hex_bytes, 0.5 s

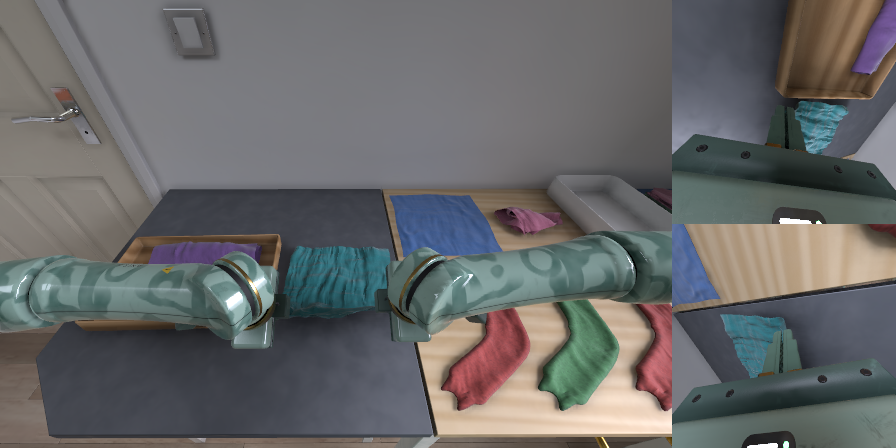R 105 440 264, 1 90 44, 1 44 -90, 2. L -115 443 253, 0 91 41, 0 -41 91, 2. Base. Head 0 42. Camera 500, 0 67 74, 100 0 0

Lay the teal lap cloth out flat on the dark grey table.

7F7A3885174D7FB808FFF8015C984789E7FC7FFF45800800800800800
